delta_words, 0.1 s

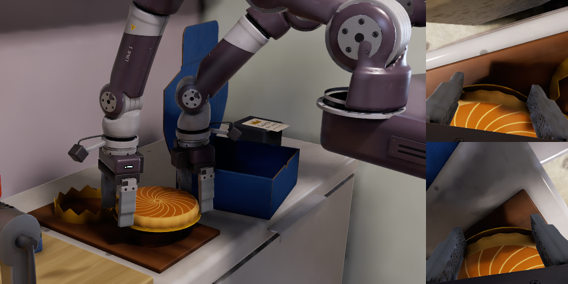R -19 482 1125, 5 100 3, 49 0 -87, 83. L -170 479 1039, -5 100 -1, -50 -1 87, 81. Base. Camera 555, 1 30 95, 100 -4 0

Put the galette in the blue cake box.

R left 4 up 11 near 1 tipleft 1 close 2 L right 3 up 8 tipright 1 close 2 B500500500
